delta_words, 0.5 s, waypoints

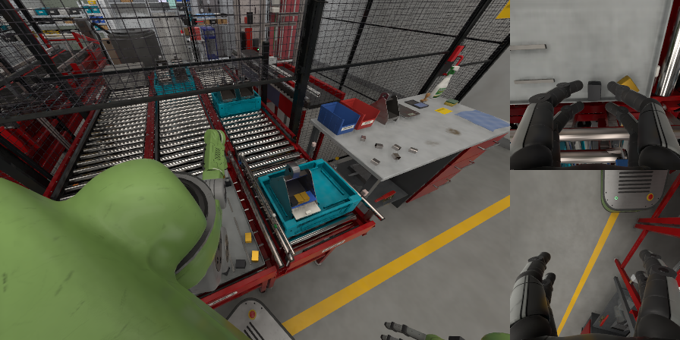R 434 673 -45, 0 100 0, -73 0 68, 126, tips 18 -74 147, 18 74 147, -18 74 147, -18 -74 147. L -175 692 617, 1 100 0, -31 1 95, 35, tips 18 25 147, 18 -26 147, -18 -25 147, -18 25 147. Base. Head 43 46. Camera 770, 0 72 70, 100 0 0

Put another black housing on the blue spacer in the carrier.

R right 0 L right 1 down 48 near 1 tipaway 0 open 1t500500500m500500500r500500500 B500500500
